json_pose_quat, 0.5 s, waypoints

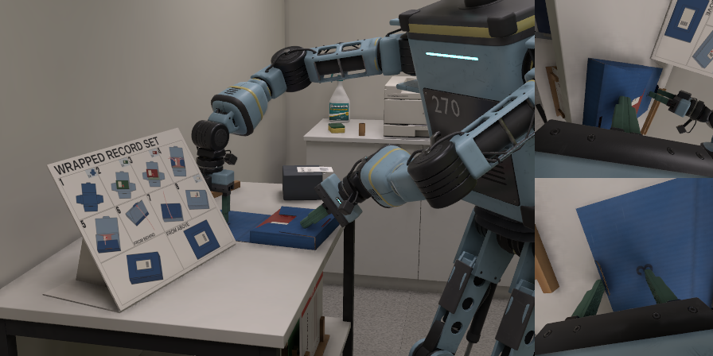R 539 -412 21, 2 -4 -100, -70 71 -4, 71. L 380 -189 45, 55 -55 -62, 43 -45 78, 0. Base. Camera 1131 1269 564, -40 -89 -24, -91 41 -1
{"right": {"position": [0.539, -0.412, 0.021], "rotation": [0.004, -0.378, 0.925, -0.022], "gripper": 0.071}, "left": {"position": [0.380, -0.189, 0.045], "rotation": [0.400, 0.834, 0.342, 0.169], "gripper": 0.000}, "base": [0.000, 0.000, 0.000]}

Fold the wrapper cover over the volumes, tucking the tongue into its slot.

{"right": {"position": [0.530, -0.411, 0.021], "rotation": [-0.014, -0.379, 0.925, 0.014], "gripper": 0.070}, "left": {"position": [0.381, -0.190, 0.037], "rotation": [0.394, 0.836, 0.343, 0.167]}}
